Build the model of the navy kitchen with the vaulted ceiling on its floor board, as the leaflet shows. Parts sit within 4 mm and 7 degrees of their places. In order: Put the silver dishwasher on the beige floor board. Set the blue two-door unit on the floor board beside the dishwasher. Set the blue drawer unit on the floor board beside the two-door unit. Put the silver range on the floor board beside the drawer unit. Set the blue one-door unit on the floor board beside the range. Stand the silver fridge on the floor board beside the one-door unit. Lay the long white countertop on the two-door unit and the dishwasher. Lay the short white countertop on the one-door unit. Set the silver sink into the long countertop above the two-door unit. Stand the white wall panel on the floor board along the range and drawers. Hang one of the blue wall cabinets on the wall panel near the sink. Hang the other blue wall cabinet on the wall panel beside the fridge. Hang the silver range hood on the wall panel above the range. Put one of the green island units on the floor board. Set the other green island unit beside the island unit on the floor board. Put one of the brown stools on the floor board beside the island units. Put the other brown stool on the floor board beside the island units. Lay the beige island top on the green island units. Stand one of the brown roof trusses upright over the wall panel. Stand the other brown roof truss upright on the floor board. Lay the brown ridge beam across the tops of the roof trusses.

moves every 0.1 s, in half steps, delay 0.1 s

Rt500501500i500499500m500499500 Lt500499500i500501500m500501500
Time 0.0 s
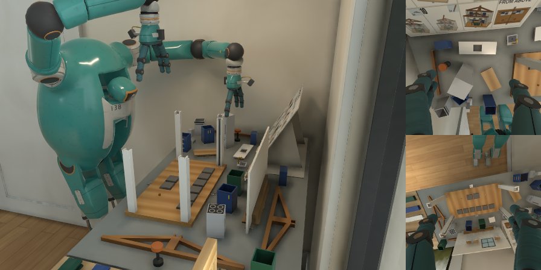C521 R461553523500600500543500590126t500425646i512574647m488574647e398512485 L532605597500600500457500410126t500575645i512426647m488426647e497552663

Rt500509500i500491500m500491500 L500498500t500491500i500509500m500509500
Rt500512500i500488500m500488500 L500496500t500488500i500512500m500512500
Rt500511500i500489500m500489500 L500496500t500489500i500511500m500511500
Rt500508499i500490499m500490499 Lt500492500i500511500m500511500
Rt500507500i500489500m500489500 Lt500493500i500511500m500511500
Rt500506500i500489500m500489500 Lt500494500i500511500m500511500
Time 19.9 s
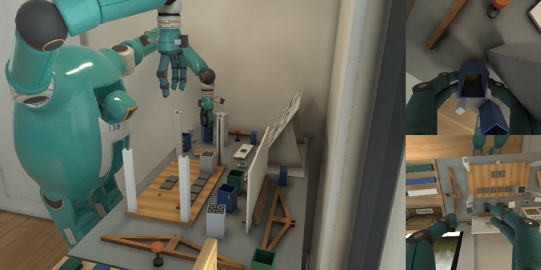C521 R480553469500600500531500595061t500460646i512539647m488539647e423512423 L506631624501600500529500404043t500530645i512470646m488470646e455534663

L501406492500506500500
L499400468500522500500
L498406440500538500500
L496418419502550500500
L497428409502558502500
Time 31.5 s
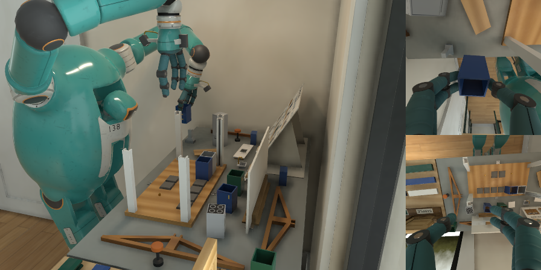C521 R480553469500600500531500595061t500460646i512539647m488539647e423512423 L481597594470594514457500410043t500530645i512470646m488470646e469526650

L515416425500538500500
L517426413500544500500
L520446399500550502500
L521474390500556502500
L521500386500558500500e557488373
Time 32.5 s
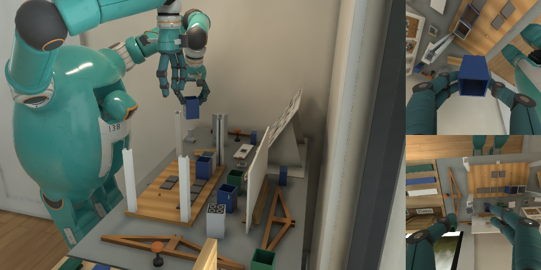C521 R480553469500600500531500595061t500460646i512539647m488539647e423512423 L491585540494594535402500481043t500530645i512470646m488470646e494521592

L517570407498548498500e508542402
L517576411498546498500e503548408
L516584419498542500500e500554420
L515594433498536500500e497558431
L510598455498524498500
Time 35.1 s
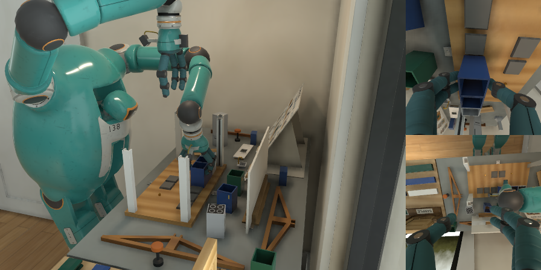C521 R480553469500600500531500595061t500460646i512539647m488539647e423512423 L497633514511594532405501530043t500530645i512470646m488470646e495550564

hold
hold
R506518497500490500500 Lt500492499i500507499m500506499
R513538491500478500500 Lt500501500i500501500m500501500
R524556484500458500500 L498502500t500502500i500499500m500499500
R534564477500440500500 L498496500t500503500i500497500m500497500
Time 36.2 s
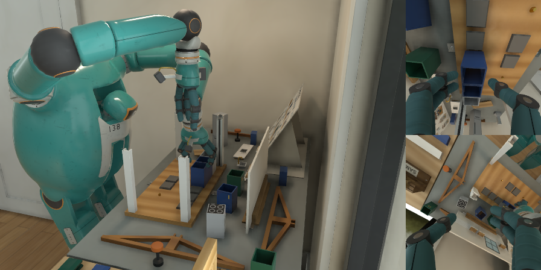C521 R493577460500600500453500588061t500460646i512539647m488539647e431528420 L497621514511594531405502530055t500537645i512464646m488464646e496541568

R545560472500422500500 L510408561489500505500t500501501m500499501
R545568474500420500500 L514414580487500505500e505442613
R543576474500422498500 L515424588487500505500e496450622
R539592476498430498500 L517430594485500507500e487462631
R532604481498444498500 L517440596485500507500
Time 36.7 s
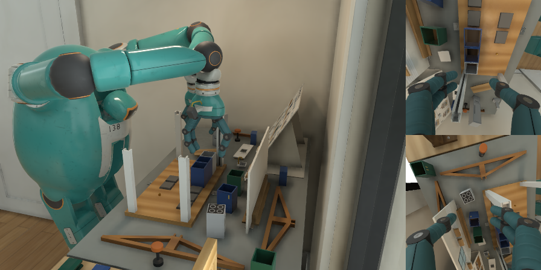C521 R505595453500600500406500535061t500460646i512539647m488539647e437540422 L500597533508598520405502530058t500538646i512464646m488463647e496527599

R519606488500464500500 L518458604483500506500
R507596495500484500500 L517476608483500506500
R502578500 L516492600483498506500
R500560500 L513504588485498507500
R500532498 L512514565489500505500
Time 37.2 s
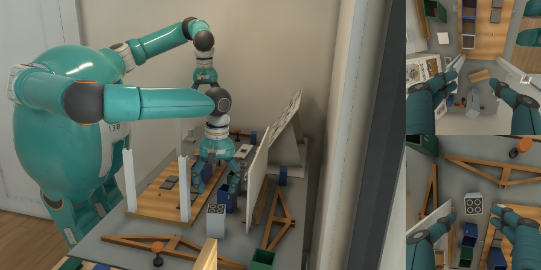C521 R509621451500600500401500513061t500460646i512539647m488539647e440552423 L505590560503600504405501530058t500538646i512464646m488463647e485528633

L508518545494500503500
R500500500 L504512522
hold
hold
hold
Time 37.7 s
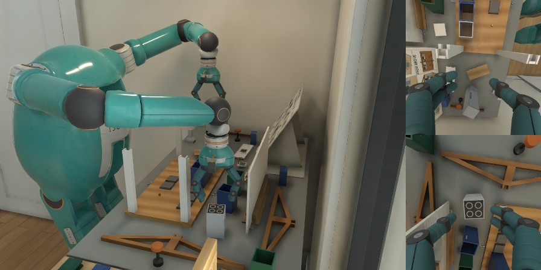C521 R508623451500600500401500514061t500460646i512539647m488539647e440553423 L506592568500600500405501530058t500538646i512464646m488463647e481529639

R500520502
R499538506e506512505
R499548506 Le498494500
R502544502
R500536500 L500500500
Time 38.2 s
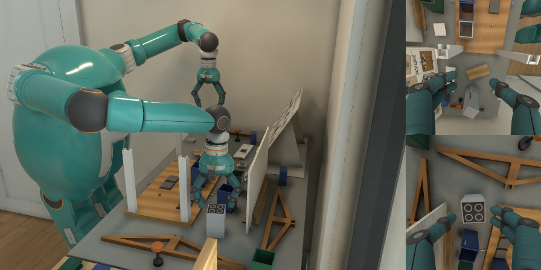C521 R509631452500600500401500514061t500460646i512539647m488539647e441557424 L506592568501600500405501530058t500538646i512464646m488463647e481528639

R498530500
R500514500
hold
hold
Rt500504500i500496500m500496500
Rt500511500i500489500m500489500
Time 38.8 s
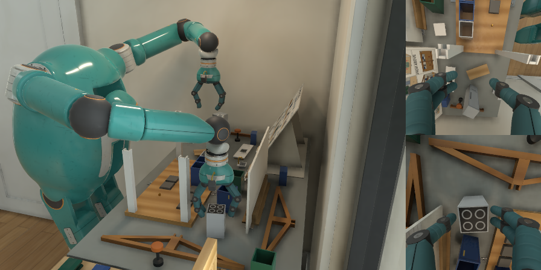C521 R508636452500600500401500514061t500460646i512539647m488539647e441559424 L506593568500600500405500530058t500538646i512464646m488463647e481529639

Rt500505499i500497499m500497499
Rt500502500i500498500m500498500
Rt500502500i500499500m500499500
Rt500509498i500493499m500493499
Rt500503500i500497500m500497500
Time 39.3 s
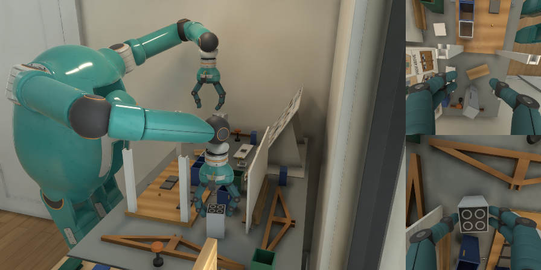C521 R508636452500600500401500514048t500468646i512533647m488532647e441559424 L506593568500600500405500530058t500538646i512464646m488463647e481529639

Rt500502500
Rt500508498i500494499m500494499
Rt500515496i500489498m500489498
R500496500t500517495i500487497m500487497
R500476500i500486497m500487497
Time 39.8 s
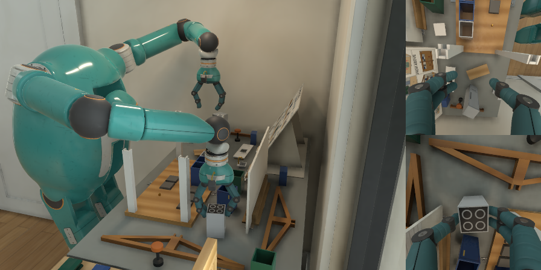C521 R508636452500600500401500514043t500471645i512531646m488531646e441559424 L506593568500600500405500530058t500538646i512464646m488463647e481529639

R500448500t500516496m500486497
R500418500
R498398504502496502500m500487497
R497384512500480500500 L500500500
R492384523500460500500
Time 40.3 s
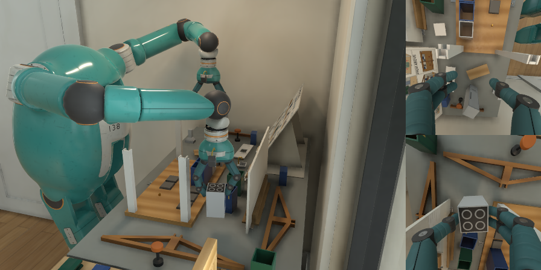C521 R508613453500600500400500507043t500470645i512530646m488530646e439547423 L506593568500600500405500530058t500538646i512464646m488463647e481529639

R489400533500442502500
R486420541500430502500
R486444545500424500500
R486462545500422500500
R483480547500420500500
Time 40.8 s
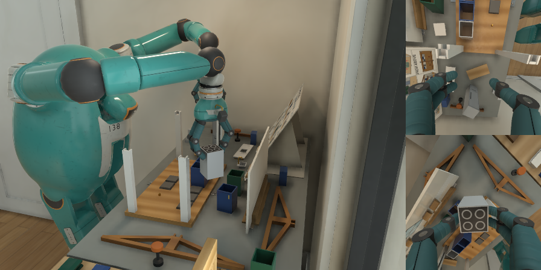C521 R504593463500600500416500446043t500470645i512530646m488530646e440539425 L506593568500600500405500530058t500538646i512464646m488463647e481529639

R485490547500422500500
R486500545500422500500
R486508543500422500500
R484516543500422500500
R486522545500422500500
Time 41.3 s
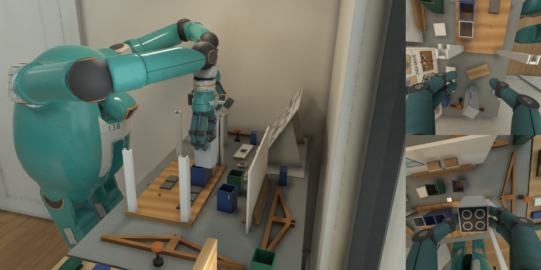C521 R500594476501600500474500403043t500470645i512530646m488530646e443540427 L506593568500600500405500530058t500538646i512464646m488463647e481529639

R486524545500422500500e513510511
R485528547500420500500e515512514
R486530545500422500500e515516514
R486532545502422500500
R486536543502422500500
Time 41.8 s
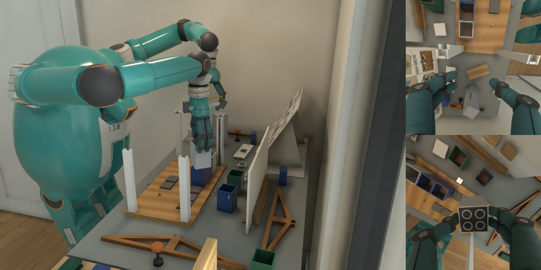C521 R496602488500600501546501411043t500470645i512530646m488530646e447544431 L506593568500600500405500530058t500538646i512464646m488463647e481529639

R486538543500422500500
R484542543500422500500
R486550543500426500500
R489566535500440500500
R492574523500458500500
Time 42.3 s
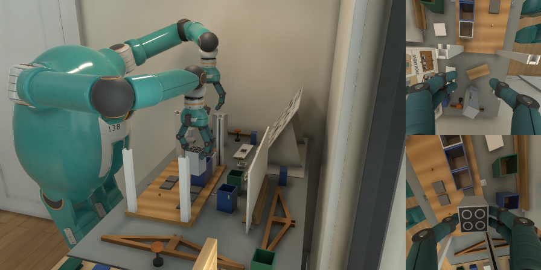C521 R493615499500600501592501460043t500470645i512530646m488530646e451553436 L506593568501600500405501530058t500538646i512464646m488463647e481529639

R495568512500478500500
R500552504
R500530500
R500514500
R500504500500500500500
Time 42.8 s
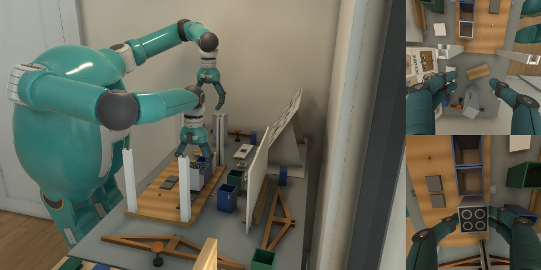C521 R492627501500600501595501469043t500470645i512530646m488530646e452559438 L506593568500600500405500530058t500538646i512464646m488463647e481529639

hold
hold
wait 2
R499506510498500500500
R498510518
R499512514498498498500
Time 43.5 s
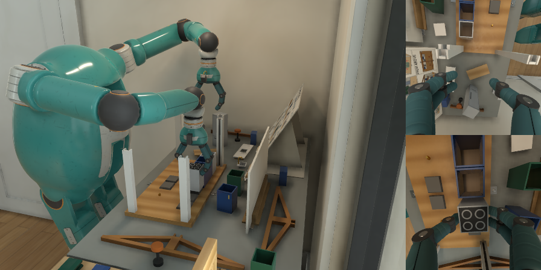C521 R492629503499600500595501469043t500470645i512530646m488530646e453560440 L506593568500600500405500530058t500538646i512464646m488463647e481529639

R502512504
R500512500500500500500
R500512498
R500510500
R500508500
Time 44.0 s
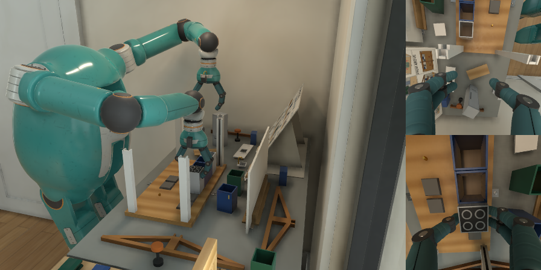C521 R492632503500600500595500470043t500470645i512530646m488530646e453562440 L506593568500600500405500530058t500538646i512464646m488463647e481529639

hold
R500502500
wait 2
Rt500508498i500493499m500494499
Rt500499500i500499500m500499500
Rt500498500i500502500m500501500
Rt500497500i500503500m500503500
Rt500497500i500504500m500504500
Rt500492500i500507500m500508500
Rm500506500
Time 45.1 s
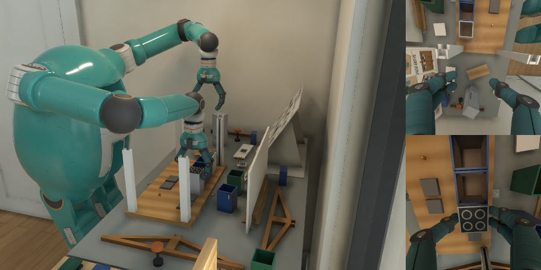C521 R492632503500600500595500470050t500466645i512534647m488534647e453562440 L506593568500600500405500530058t500538646i512464646m488463647e481529639

hold
hold
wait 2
R500498500
R500484500
R500464500
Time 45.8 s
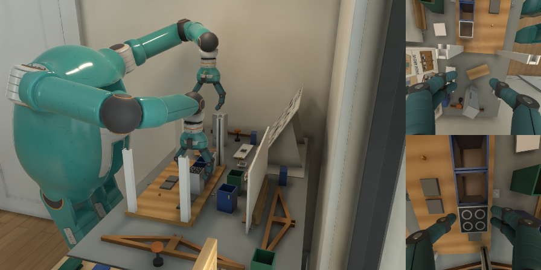C521 R492632503500600500595500470062t500460645i512539647m488539647e453562440 L506593568500600500405500530058t500538646i512464646m488463647e481529639

R505454494502510500500
R513456487504528498500
R524468478508546497500
R531484473511558493500
R533494471511566491500
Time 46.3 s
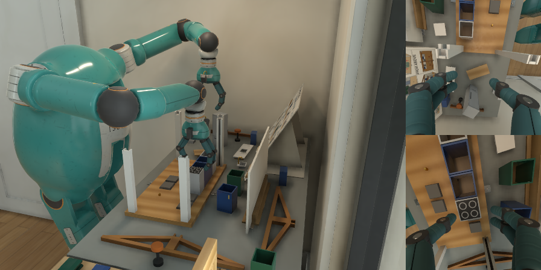C521 R496622500502600504585500447062t500460645i512539647m488539647e450558436 L506593568500600500405500530058t500538646i512464646m488463647e481529639

R533498471511568491500
R533500471509570489500
R531502473507568487500
R533502471505568486500
R533502471505568486500
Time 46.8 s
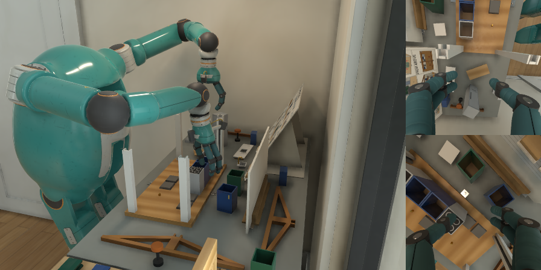C521 R505622492516598506537500407062t500460645i512539647m488539647e447559431 L506593568500600500405500530058t500538646i512464646m488463647e481529639

R533504473503568486500
R533504475501564486500
R530506479499560486500
R528506481497556488500
R522506482497546492500
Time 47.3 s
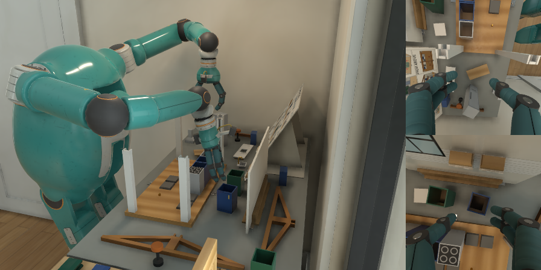C521 R514623485529596494478500403062t500460645i512539647m488539647e448561433 L506593568500600500405500530058t500538646i512464646m488463647e481529639

R515508487499532494500
R509508493498520496500
hold
R502500500
R500500500500500500500
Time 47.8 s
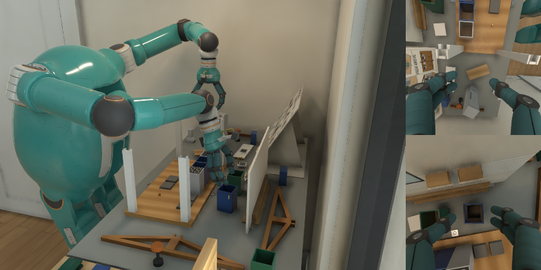C521 R517624482531594486457500410062t500460645i512539647m488539647e449562435 L506593568500600500405500530058t500538646i512464646m488463647e481529639

hold
hold
R502520500
R502540500500502500500
R502548502
R502542500
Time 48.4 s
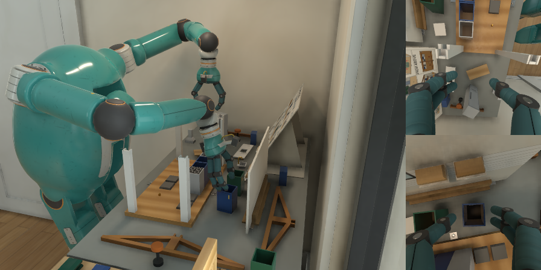C521 R517631482530594485456500410062t500460645i512539647m488539647e450565436 L506593568500600500405500530058t500538646i512464646m488463647e481529639

R500536500
R500526500
R500514500
hold
hold
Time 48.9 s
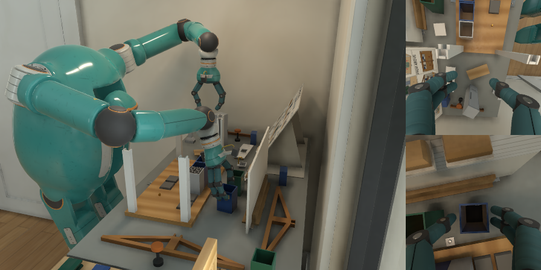C521 R517637482530594485456500410062t500460645i512539647m488539647e450569437 L506593568500600500405500530058t500538646i512464646m488463647e481529639

hold
Rt500508500i500492500m500492500
Rt500502500i500499500m500499500
Rt500507499i500494499m500494499
Rt500505500i500495500m500495500
hold
Rt500504501i500496501m500496501
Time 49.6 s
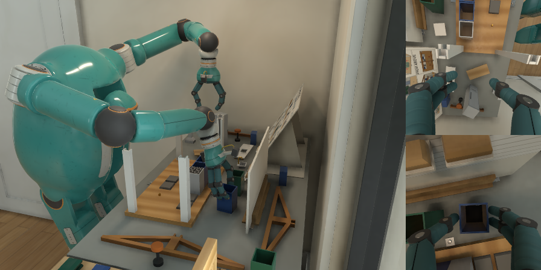C521 R517637482530594485456500410048t500468645i512532646m488532646e449569437 L506593568500600500405500530058t500538646i512464646m488463647e481529639

Rt500501500i500499500m500499500
Rt500507498i500495499m500495499
Rt500514496i500490497m500490497
Rt500516495i500488497m500488497
R500486500t500515496
R500462500t500516496i500487497m500487497
R492438503500512500500
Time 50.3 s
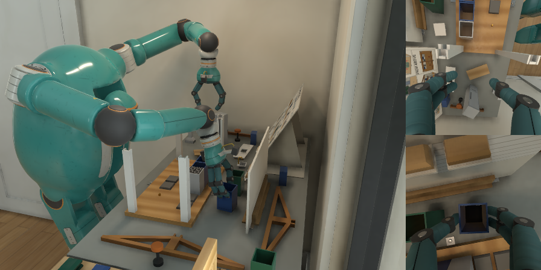C521 R517633482531594485456500410043t500470645i512530646m488530646e450567436 L506593568500600500405500530058t500538646i512464646m488463647e481529639

R475424510500534500500e508456503
R461426512500554500500
R452436515500568500500
R448448517502574500500
R448458515500574500500e516462524
